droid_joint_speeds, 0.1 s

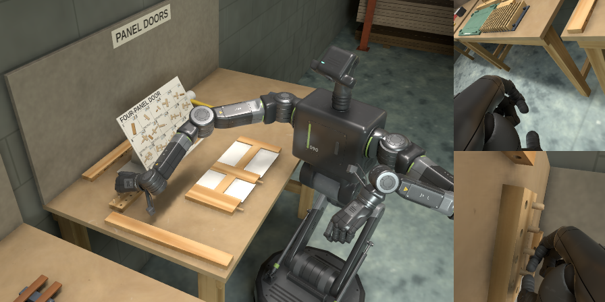R joints 92 36 -113 51 44 -91 45, 568 -539 30, -54 -62 -57, 76 -65 0, 0, tips 18 35 106, 19 54 107, 6 44 71, -9 40 63, -21 39 56. L joints 81 73 -58 131 78 -78 37, 400 249 155, 1 0 -100, -94 34 -1, 15, tips 17 -26 106, 17 -68 108, 6 -44 74, -10 -40 66, -22 -39 59. Torso joints 269. Base. Camera 1319 603 1100, -62 -54 -57, -66 75 1

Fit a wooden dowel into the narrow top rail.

[0.09, 0.04, 0.03, 0.07, -0.01, -0.08, -0.07, 1.00, 0.000, 0.000, 0.000, 0.000, 0.000, 0.000, 0.000, 0.000, 0.000, 0.000, 0.000, 0.000, 0.000, 0.000, 0.000, 0.00, 0.00, 0.00, 0.00, 0.00, 0.00, 0.00, 0.84, 0.000, 0.000, 0.000, 0.000, 0.000, 0.000, 0.000, 0.000, 0.000, 0.000, 0.000, 0.000, 0.000, 0.000, 0.000, 0.000, 0.000, 0.000, 0.00]
